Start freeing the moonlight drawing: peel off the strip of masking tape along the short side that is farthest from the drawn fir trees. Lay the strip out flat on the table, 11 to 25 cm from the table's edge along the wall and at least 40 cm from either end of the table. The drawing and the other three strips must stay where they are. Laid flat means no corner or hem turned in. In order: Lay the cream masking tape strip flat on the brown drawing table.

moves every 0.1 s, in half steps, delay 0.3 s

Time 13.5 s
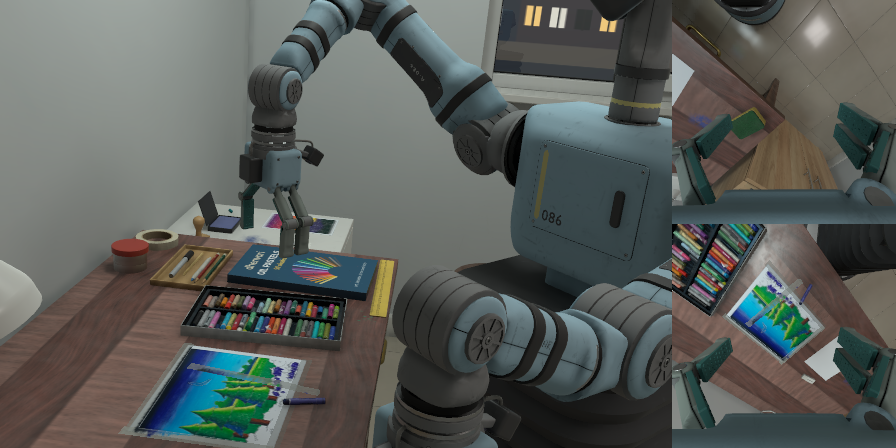C519 R479596515500600500560500420120e510507555 L522611367500600500560500420120e567572402

hold
R500496500 L500496500
R500486500e500486500 L500486500e500486500
R500474500e498472501 L500474500e500474500
R500462500e500462500 L500462500e500462500
R503452501e503458501 L501454502e500458500
R502448499e505454502 L501448502e500454500
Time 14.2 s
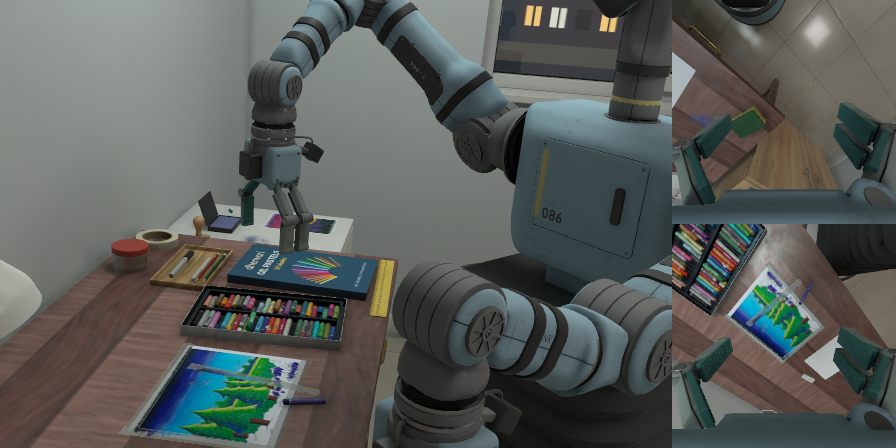C519 R479594515500600500560500420120e510505555 L521609367500600500560500420120e567571402

R500454500e502456499 L502454499e500456500
R500460500e500460500 L502460499e500458500
R500464500e498462501 L500462500e500460500
R500462500e498460501 L500462500e500460500
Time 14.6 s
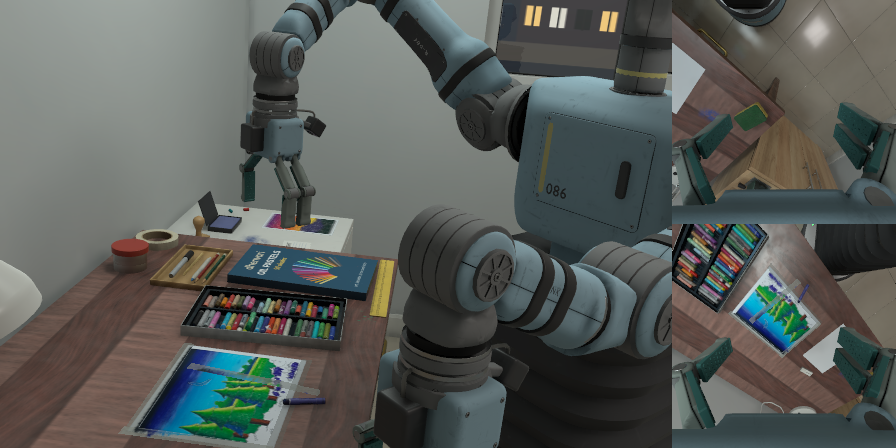C519 R479583515500600500560500420120e511494555 L522597368500600500560500420120e567560402

R500460500e498460501 L500460500e500460500
R500458500e500458500 L500458500e500458500
R502458499e500460500 L501460502e500460500
R500460500e500460500 L500460500e500460500
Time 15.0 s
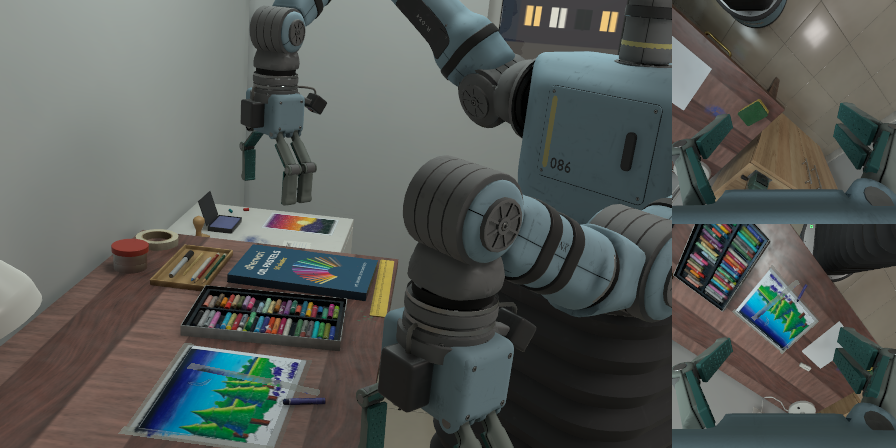C519 R479574515500600500560500420120e511485555 L521589367500600500560500420120e567551402

R500464500e498462501 L502462499e500462500
R500462500e498460501 L500462500e500462500
R500462500e498460501 L500462500e500460500
R500468500e496462500 L500468500e501464502
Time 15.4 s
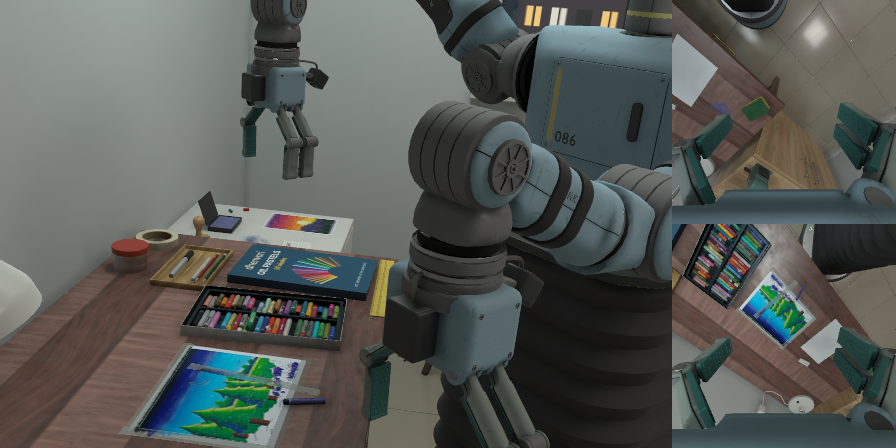C519 R479565515500600500560500420120e511477555 L522580367500600500560500420120e567542402

R503482501e495474498 L502482499e503476501
L500492500
R500498500 L500500500
hold
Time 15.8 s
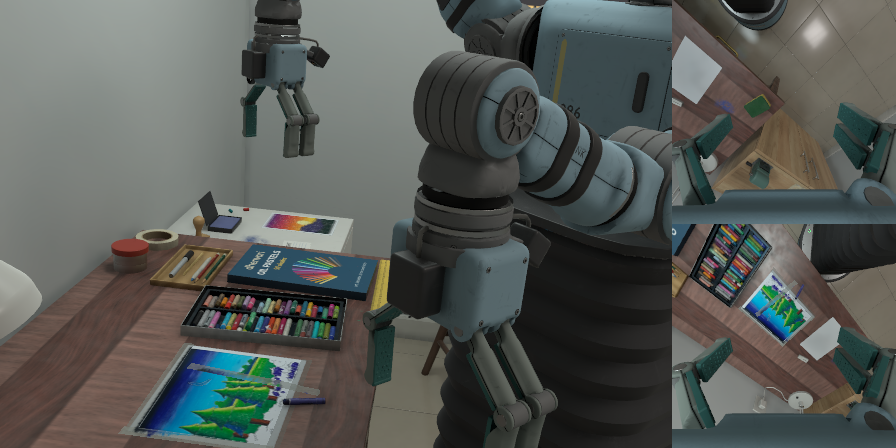C519 R479559515500600500560500420120e510469555 L522573367500600500560500420120e567535402

hold
hold
hold
R500502504
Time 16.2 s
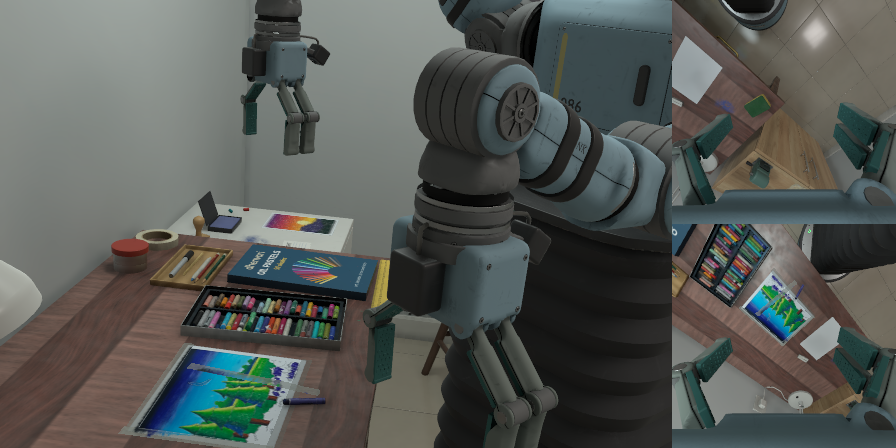C519 R479559515500600500560500420120e510469555 L521573367500600500560500420120e567535402

R498508510500498500500
R496518518499496498500
R496526527499496498500
R493538535499494498500
R493548539497494499500
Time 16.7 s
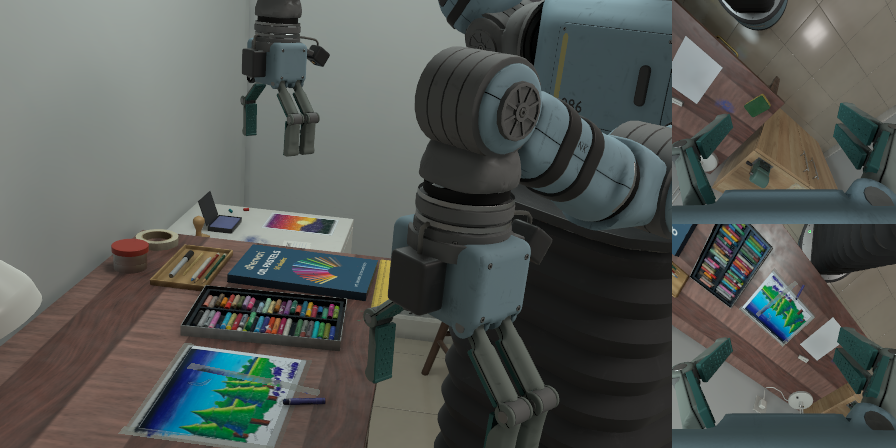C519 R478560516500600500561500421120e509472558 L522573367500600500560500420120e567535402

R495558543498494501500
R497568542500494500500
R501582542501494502500
R506590538500496504500
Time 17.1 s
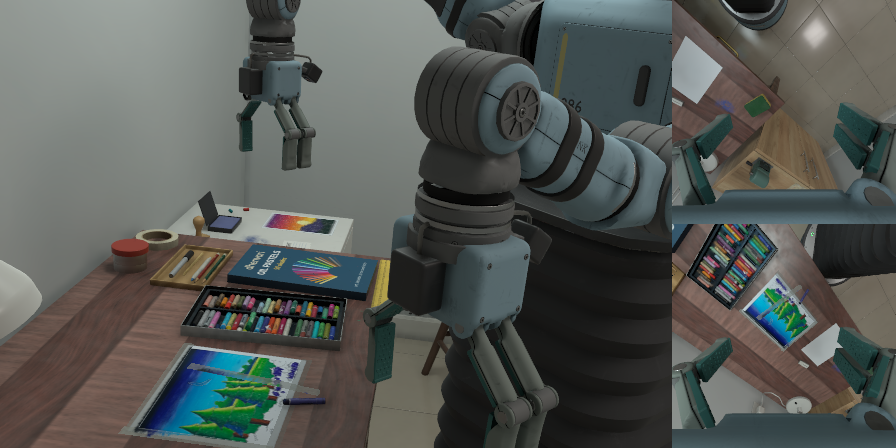C519 R477568523502600497564496423120e507482568 L521573367500600500560500420120e567535402

R511596530500498504500
R517602525500500504500e532632531
R527606518500504504500
R534606505503506505500
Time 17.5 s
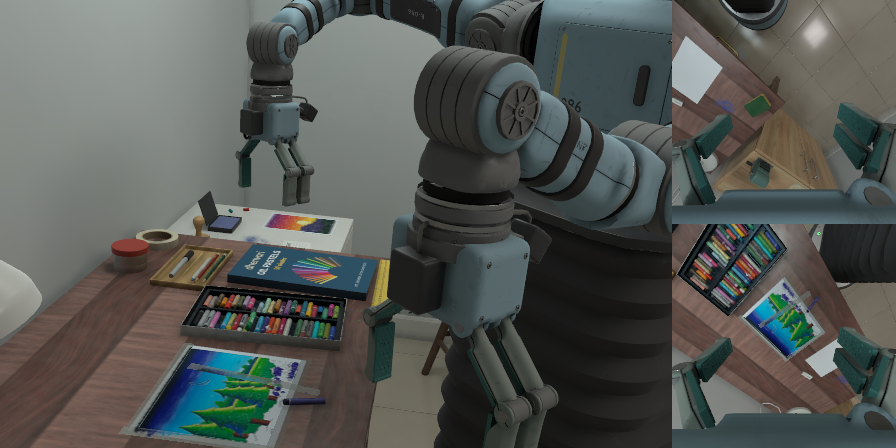C519 R477586532502600495567495426120e508507581 L521573367500600500560500420120e567535402

R541602497505508504500
R545594488504510503500
R553588480504512503500
R554576474504512503500
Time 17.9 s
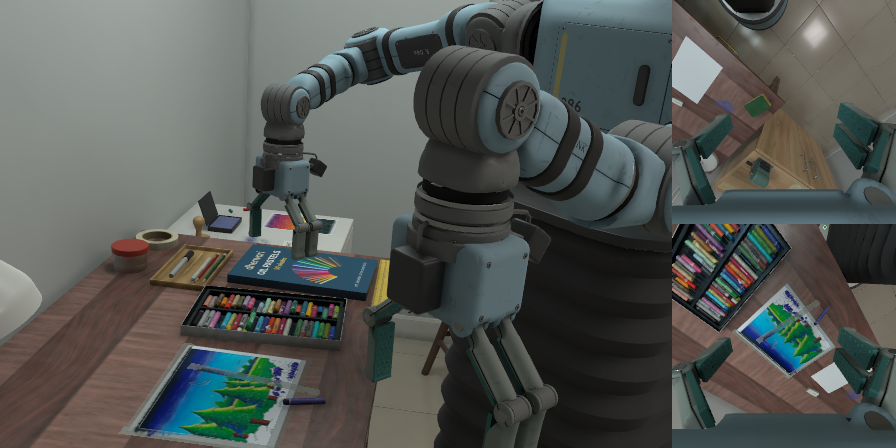C519 R483611535499600494565496424120e521545585 L521573368500600500560500420120e567534402

R554566470504512500500
R552554471504512498500
R548542471504510498500
R543532474504508498500
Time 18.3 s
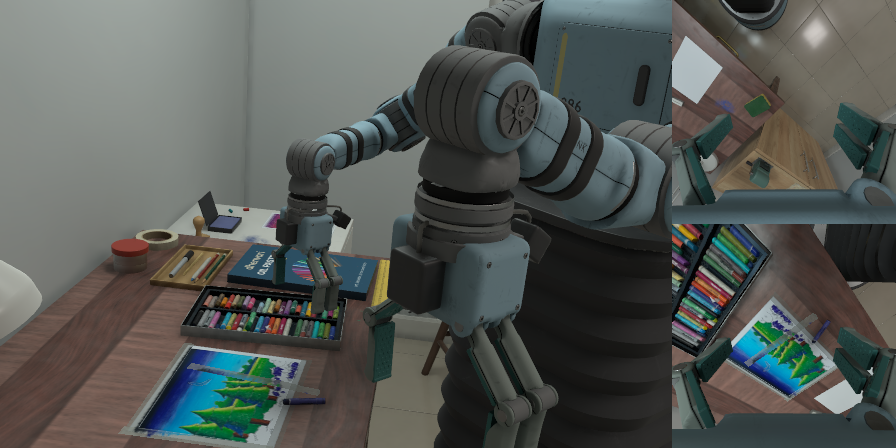C519 R494630531498600497559498419120e536568576 L521573367500600500560500420120e567534402

R536524477503508496500
R526514485503506496500
R513506491
R505502497
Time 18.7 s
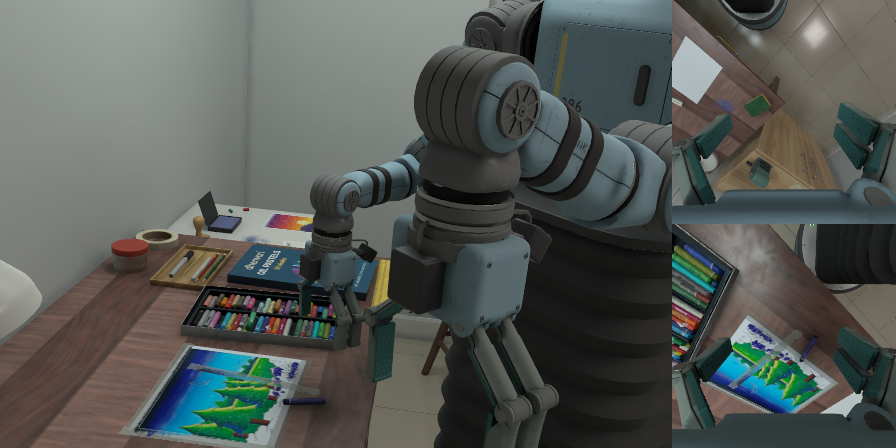C519 R503639526499600499553500415120e545577569 L522573367500600500560500420120e567534402

hold
hold
hold
R500514500500500500460
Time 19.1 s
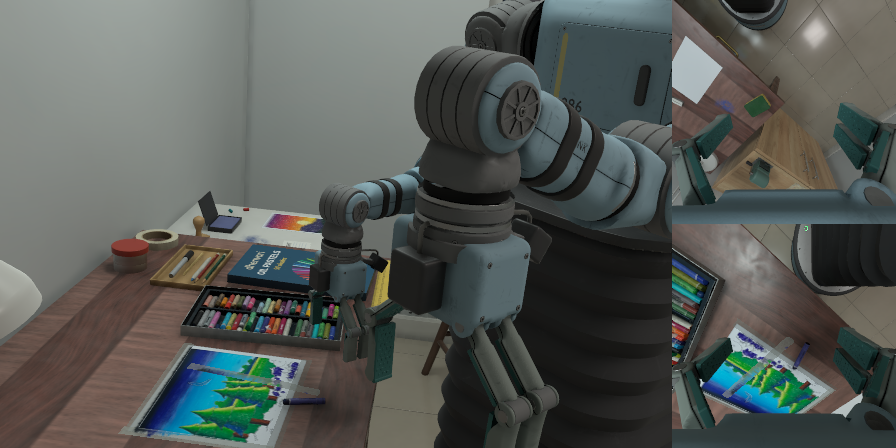C519 R507641523501600501551500414120e549580565 L521573367500600500560500420120e567534402

R500528500500500500460
R500532500500500500460
R500532500500500500460
R500532500498500501460
R500528500499500503460
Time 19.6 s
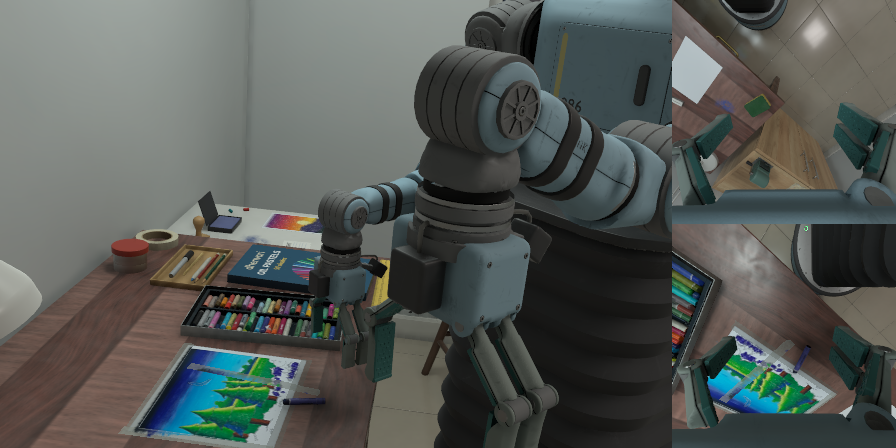C519 R507645523501600501551500414095e550581563 L522573367500600500560500420120e567535402

R503524501501500502460
R502520499500500500465
R500518500
R500512500
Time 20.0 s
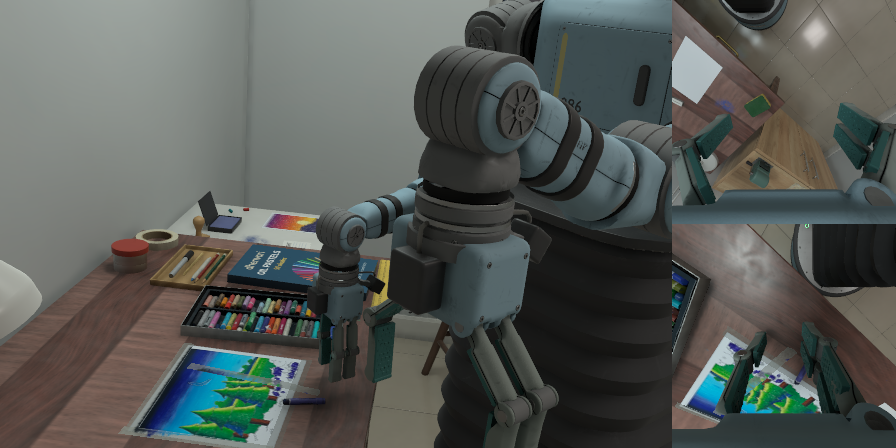C519 R507652523501600500551500414025e552583560 L521573367500600500560500420120e567535402

R500506500
hold
hold
hold
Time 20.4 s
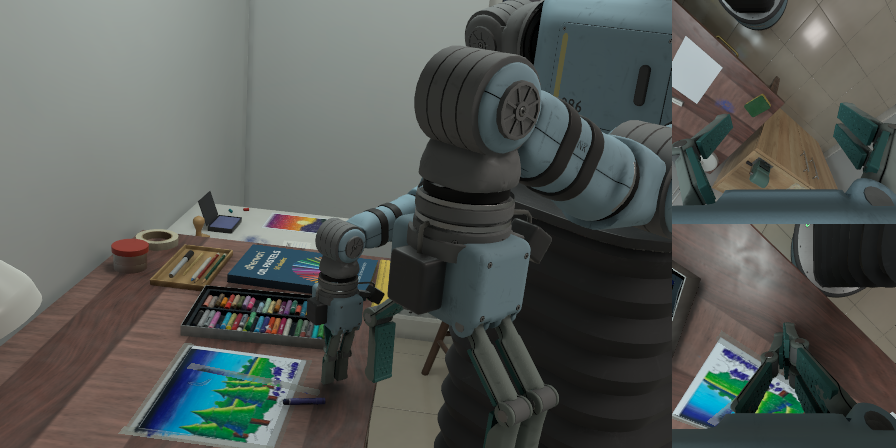C519 R507655523502600500551500414000e552583559 L521573367500600500560500420120e567535402

R501502497
R503504496
R503504496
R502504499
R500504500
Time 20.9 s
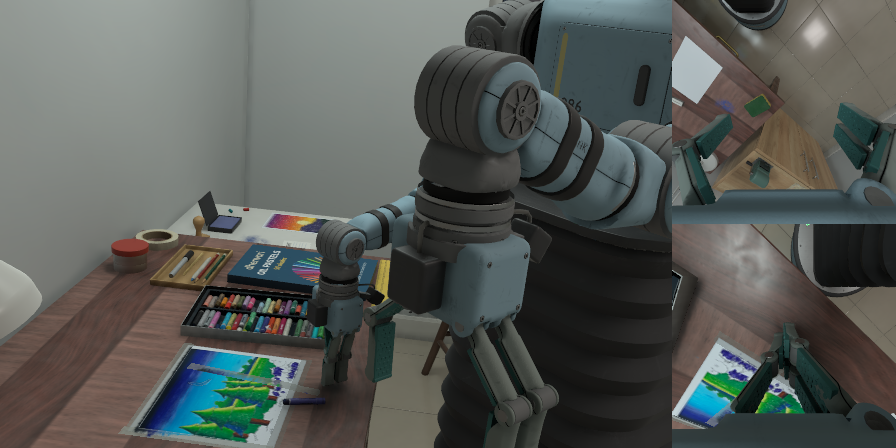C519 R507656523501600500551500414000e552583559 L522573367500600500560500420120e567534402

R500504500
R500504500
R500504500
R500504500
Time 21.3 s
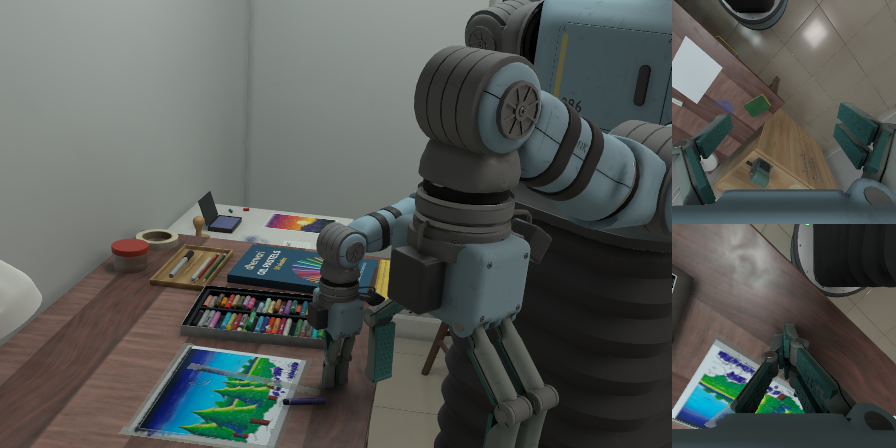C519 R507657523501600500551500414000e553584558 L522573367500600500560500420120e567534402

R500500500
hold
hold
hold
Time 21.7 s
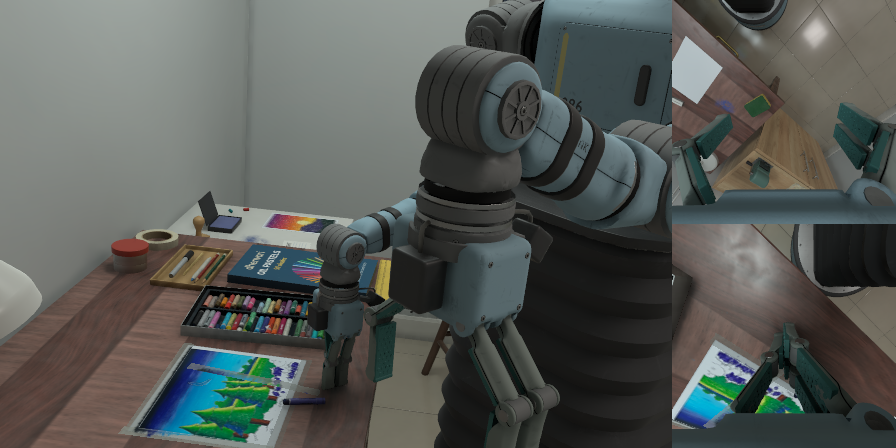C519 R507657523501600500551500414000e553584558 L522573367500600500560500420120e567534402

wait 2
R502504499501500502500
R501506497
R495506496
R489506492
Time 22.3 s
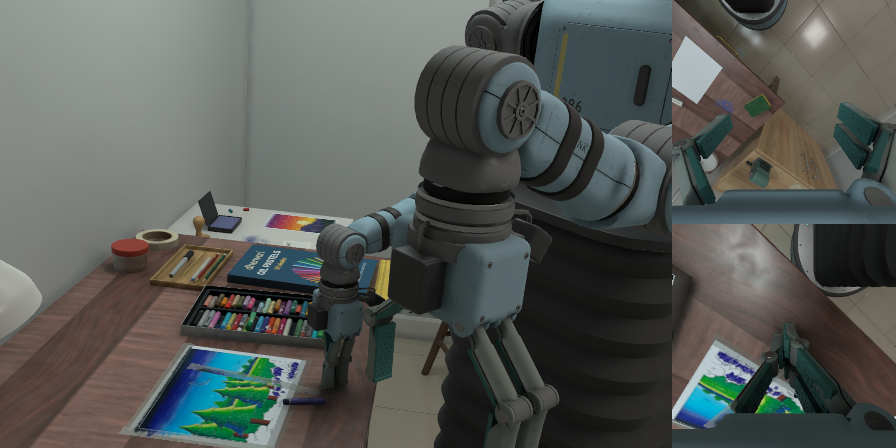C519 R507657523501600500551500414000e553584557 L522573367500600500560500420120e567534402

R486506491498500501500
R486506491
R487506493
R485506492
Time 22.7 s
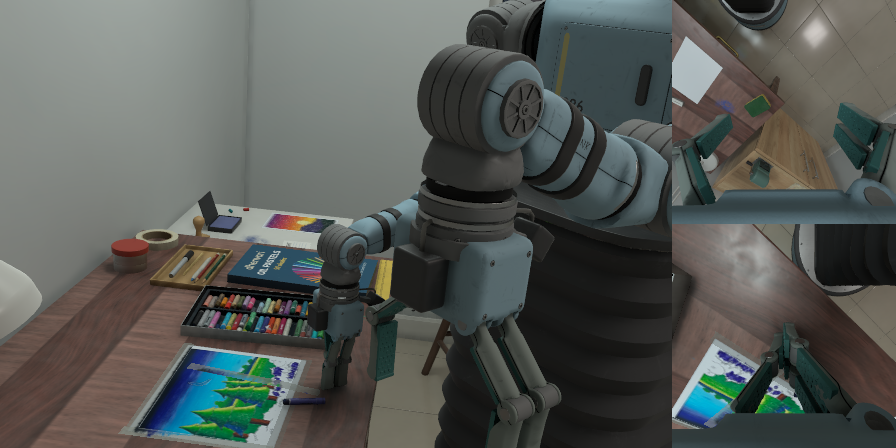C519 R507657522500600501551501414000e552584557 L522573368500600500560500420120e567534402

R485506492
R482506491
R481506489
R479506490
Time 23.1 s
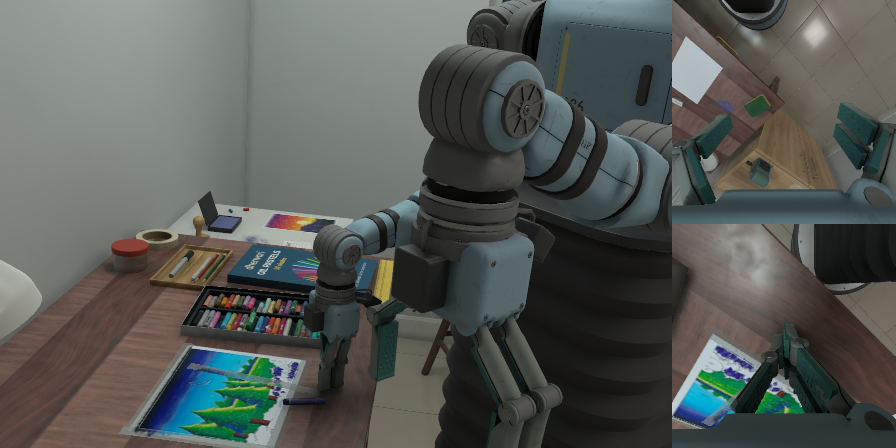C519 R505657521500600500551500414000e551585555 L522573368500600500560500420120e567534402

R478506489
R476506488
R476506488
hold
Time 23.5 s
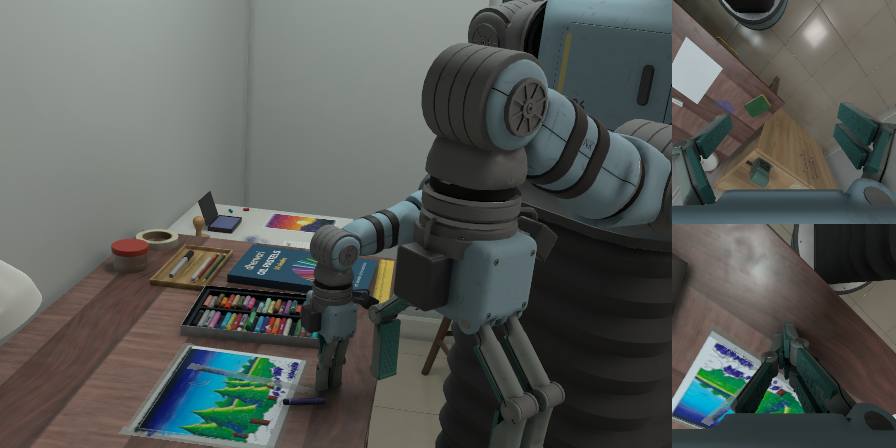C519 R504657521501600501551500414000e550585554 L522573368500600500560500420120e567534402

hold
hold
R498508501
hold
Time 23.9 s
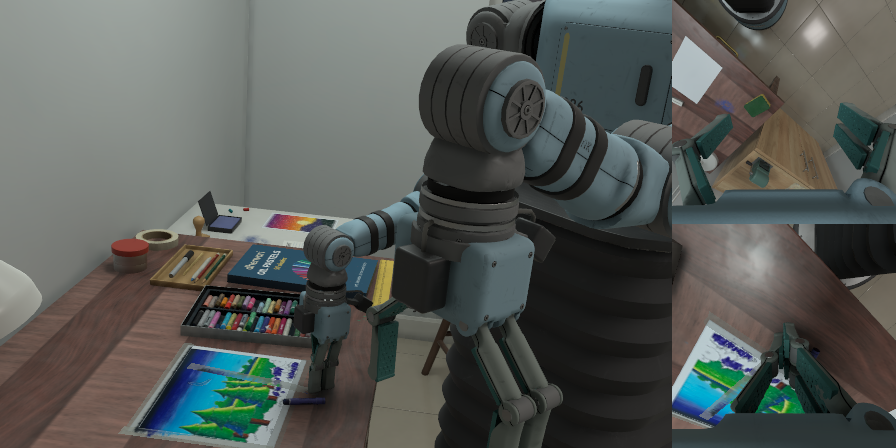C519 R501657519500600500551500414000e549585553 L522573367500600500560500420120e567534402

R500504500
R500498500
R500494500
R503492501500500500530
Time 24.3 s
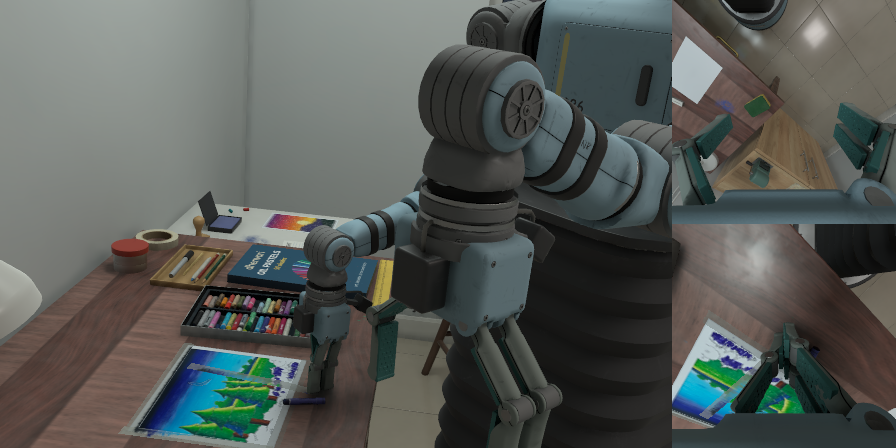C519 R501657519499600500551500414000e549585553 L522573368500600500560500420120e567535402

R508488503
R513486507500498500532
R507490505500488500500
R497494499500474500500
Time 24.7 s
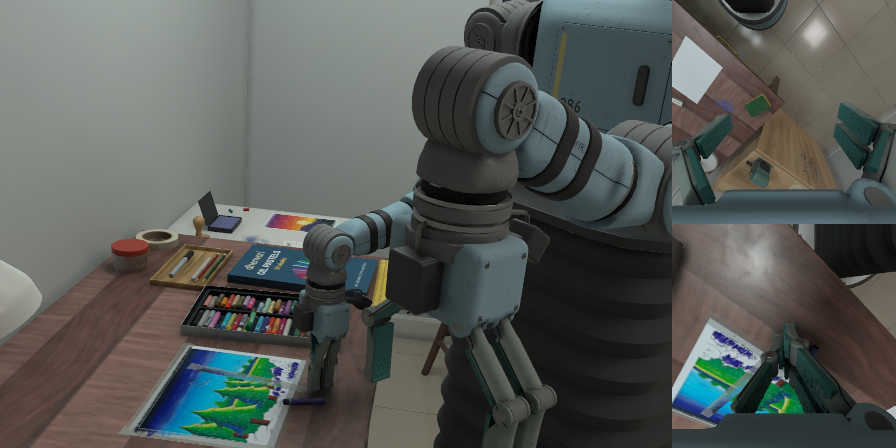C519 R501656519500600500551500414000e549585554 L521573367500600500560500420120e567534402

R491496496502466499500
R491496496502466499500
R491496496500466500500
R491496496500466500500
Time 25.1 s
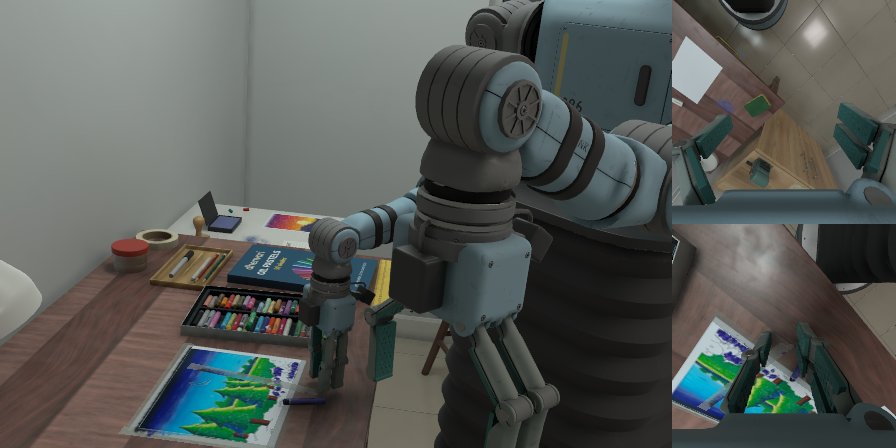C519 R502654520499600500562500421032e549585555 L522573368500600500560500420120e567534402

R494496496500466500500
R494496496500466500500
R491496496500466500500
R491496496500466500500
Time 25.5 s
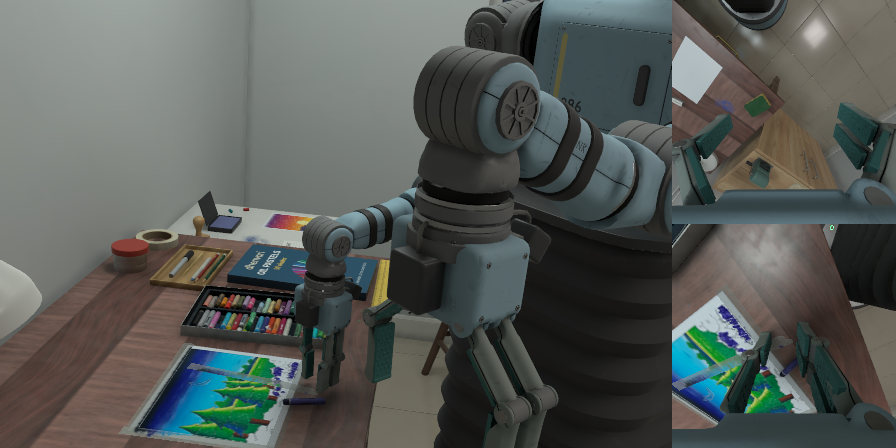C519 R500653519500600500578501438032e548585554 L521573367500600500560500420120e567534402

R491494496500466500500
R491494496500468500500
R495498498500480500500
hold
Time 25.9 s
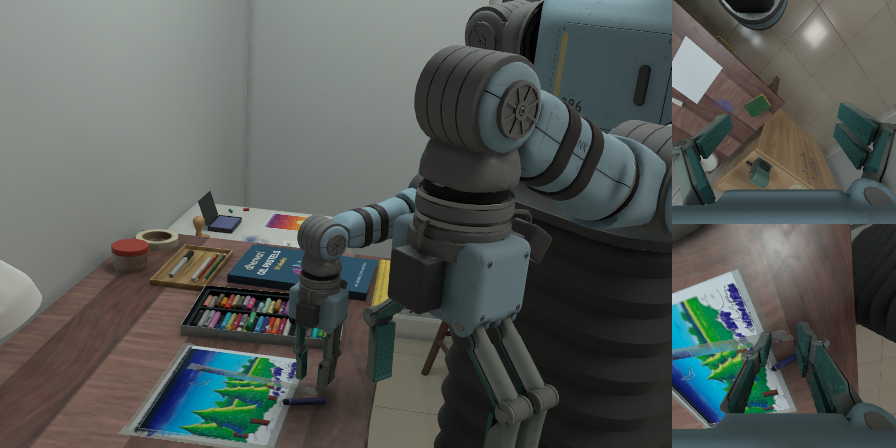C519 R498652518500600500593500463032e546585553 L521573367500600500560500420120e567534402

hold
R504500498498484501468
R507500496497468499500
R509500495496464497500
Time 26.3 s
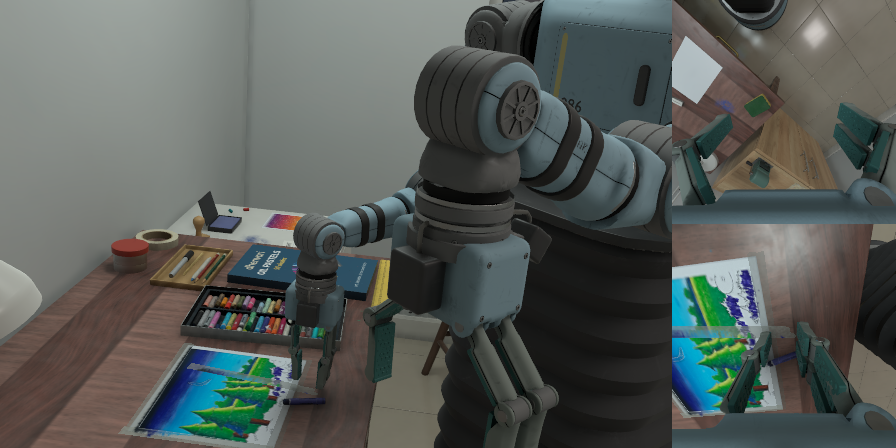C519 R497652517500600500597500475032e545585553 L521573367500600500560500420120e567534402

R509502495496464497500
R509502495497462499500
R509502495497462499500
R510502497496462497500
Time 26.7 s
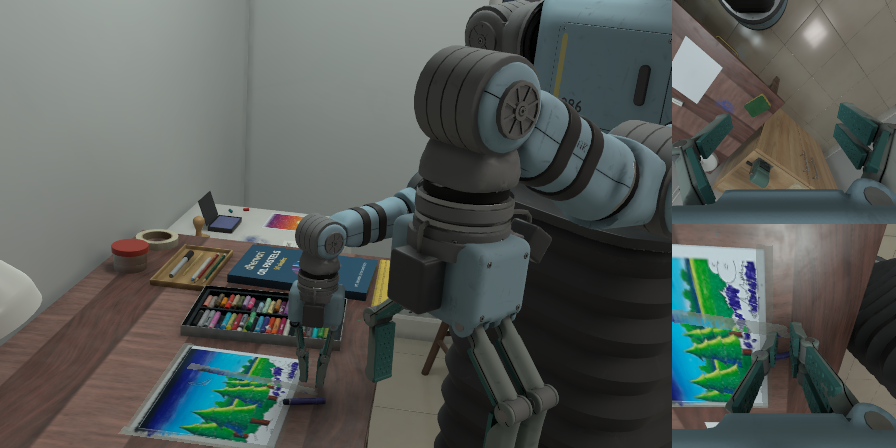C519 R499652517501600499600499493005e546585553 L522573367500600500560500420120e567534402

R510502497496462497500
R509500495496462497500
R509500495496464497500
R507502496496464497500
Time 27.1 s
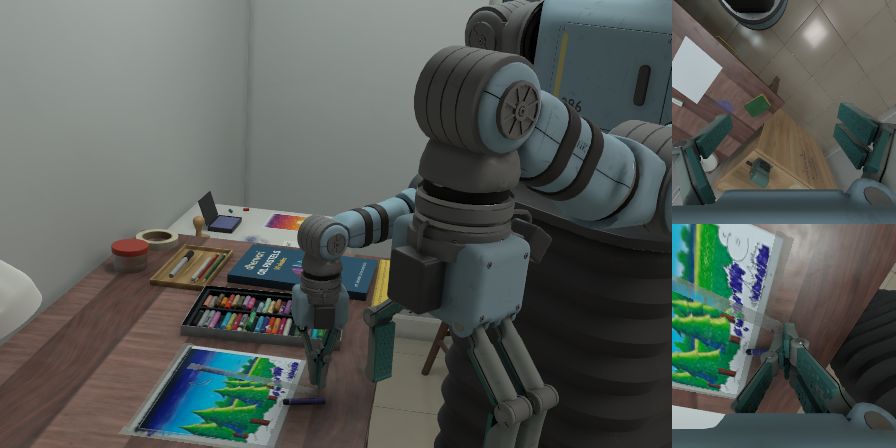C519 R501652516503600497597498526000e547585553 L522573367500600500560500420120e567534402

R508502498497464499500
R510502497497464499500
R509502495496464497500
R509500495496462497500
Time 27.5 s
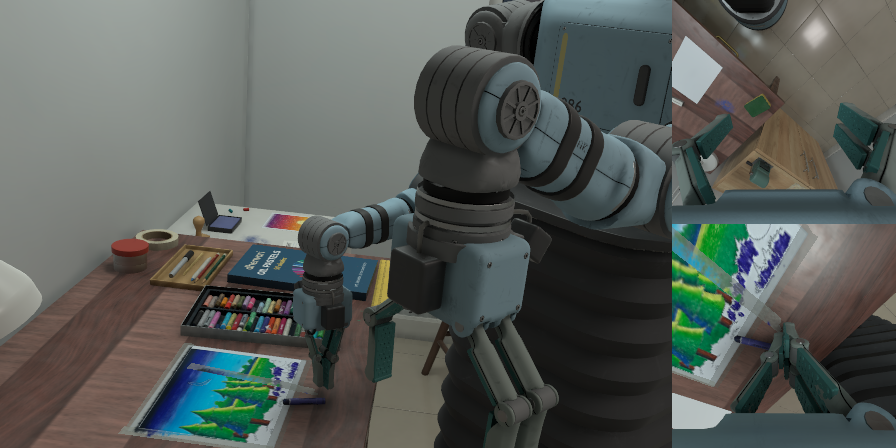C519 R502652515505600495587497549000e547585553 L522573367500600500560500420120e567534402

R510500497499462498500
R508502498499462498500
R507502496496462497500
R509502495496464497500
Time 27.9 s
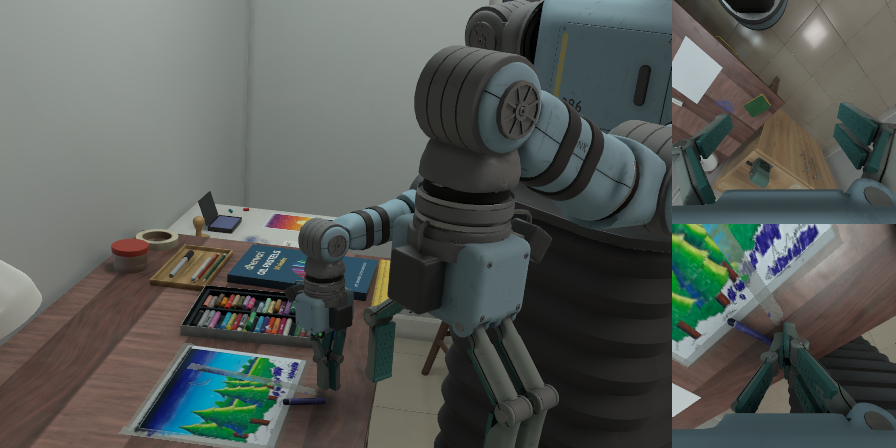C519 R504653514508600495570498571000e547585552 L522573367500600500560500420120e567534402

R510502497496464497500
R510500497496462497500
R507502496497466499500
R504508498497478499500
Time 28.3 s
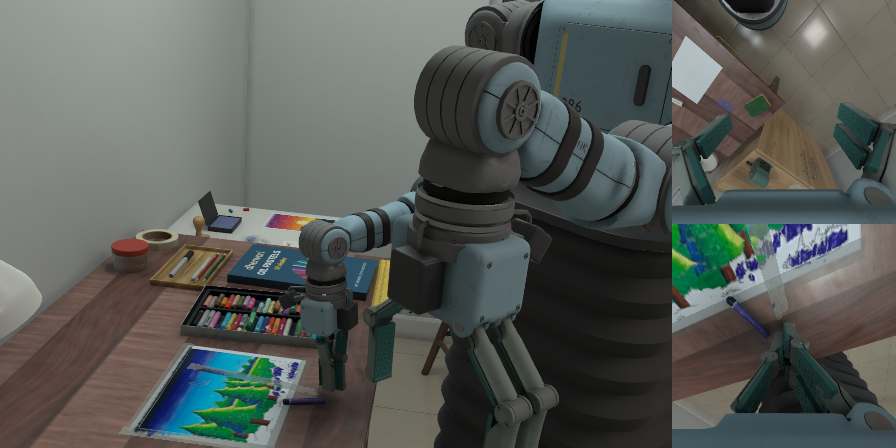C519 R506653513511599496547499588000e547586551 L521573367500600500560500420120e567534402

R502514499
R500512500500500500500
R500510500
R500510500
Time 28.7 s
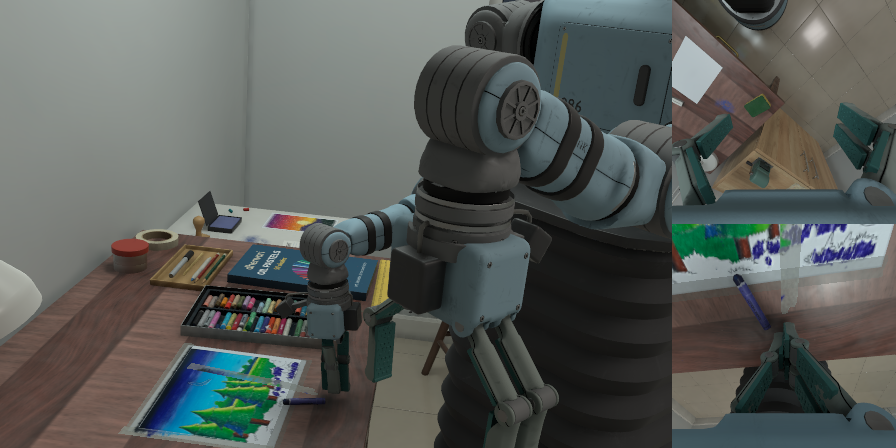C519 R508655513513599496525500597000e548586549 L522573367500600500560500420120e567534402

R500508500
R498508501
R495508503
R490508503
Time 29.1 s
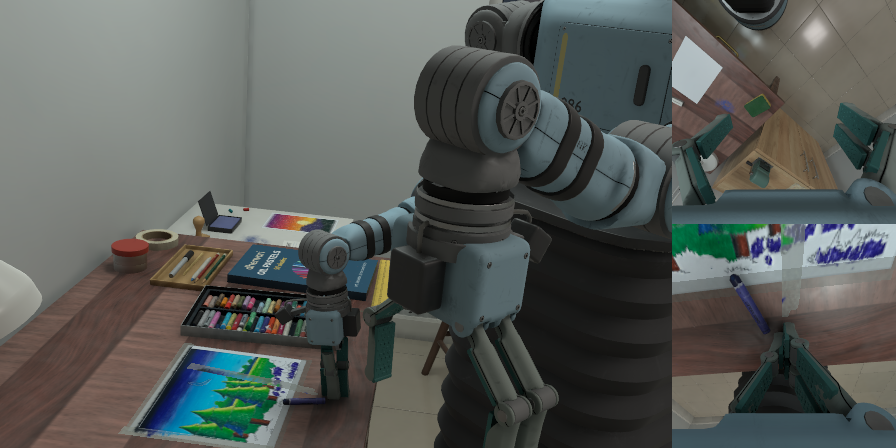C519 R507657513513599496525500597000e548586549 L522573367500600500560500420120e567534402

R487508505
R485508506
R485508506
R487508505
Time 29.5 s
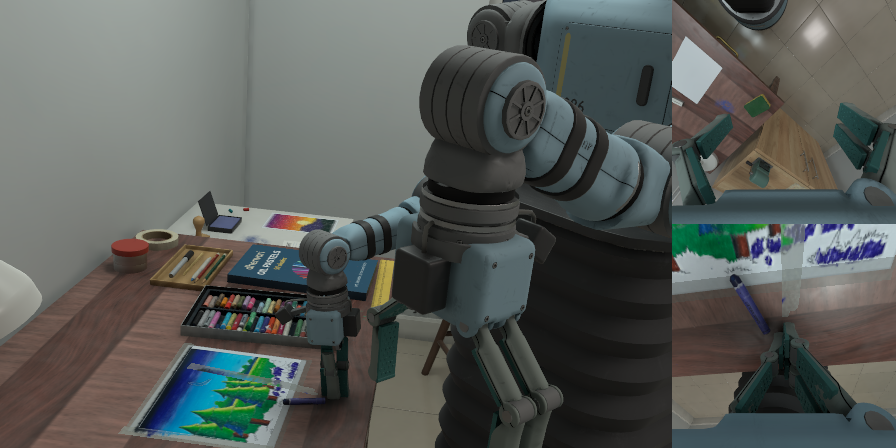C519 R507657513513599497525500597000e547586548 L522573367500600500560500420120e567535402

R487508505
hold
hold
hold
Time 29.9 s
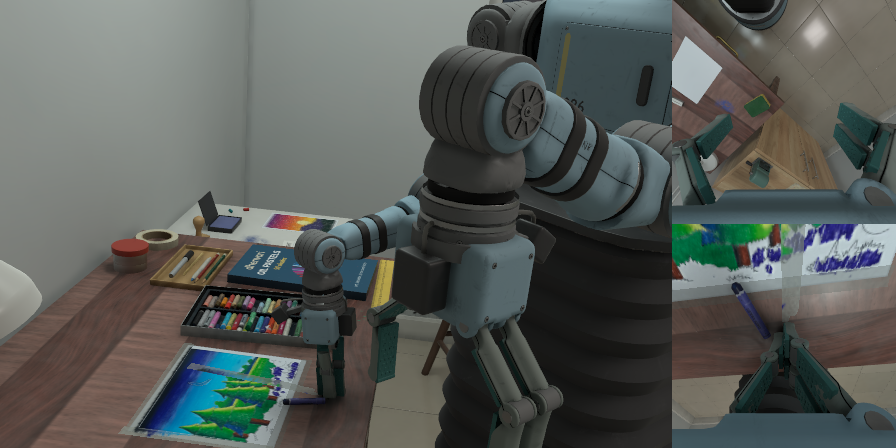C519 R506657513514599496525500597000e545586548 L522573367500600500560500420120e567534402

hold
R490508503
R487508505
R485508506
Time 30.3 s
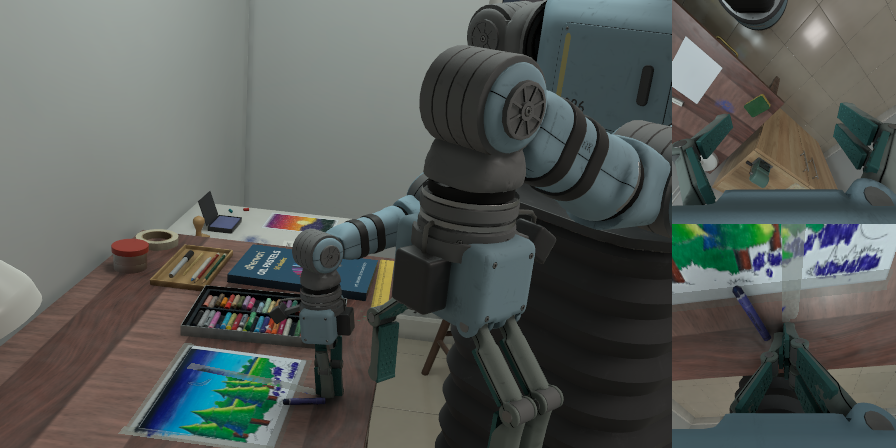C519 R505657513513599496525500597000e545586548 L522573367500600500560500420120e567534402

R485508506
R483508506
R483508506
R485508506
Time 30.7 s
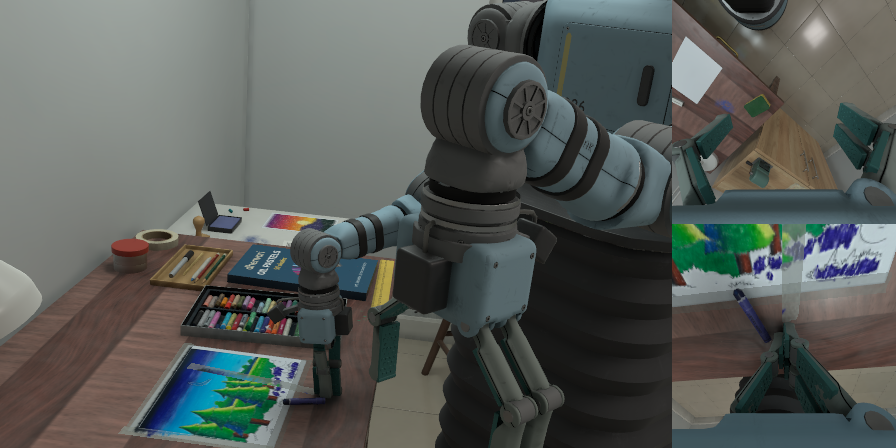C519 R504656514514599496525500597000e544586548 L522573367500600500560500420120e567534402

hold
hold
R487508505502500504500
R485508506503500505500
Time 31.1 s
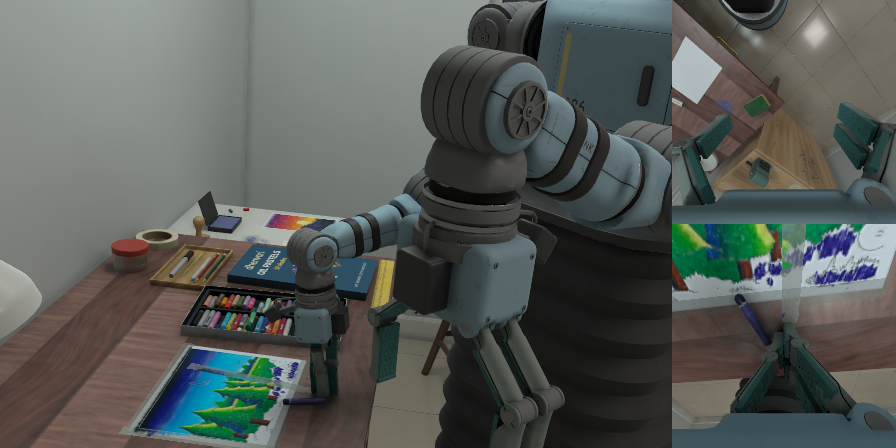C519 R503656514514599496525500597000e543585548 L522573367500600500560500420120e567534402

R483508506501500506500
R481508507501500506500
hold
R485508506
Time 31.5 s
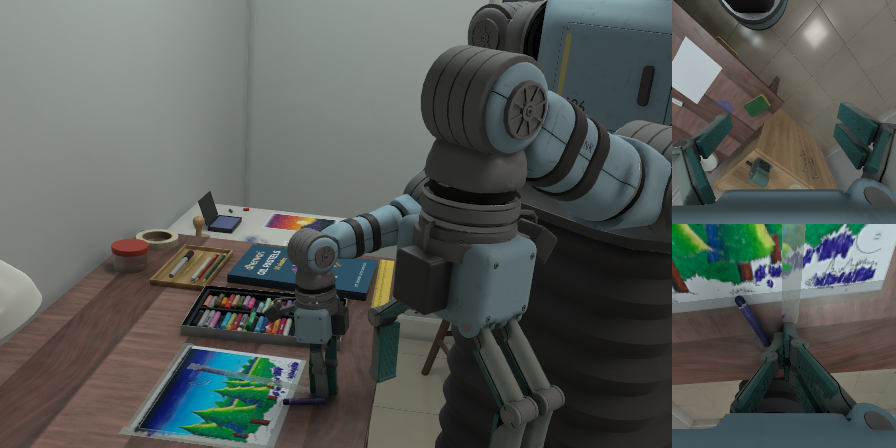C519 R503657514512599497525500597000e544586548 L522573367500600500560500420120e567534402

hold
hold
R490508503
R496508500
R498502501
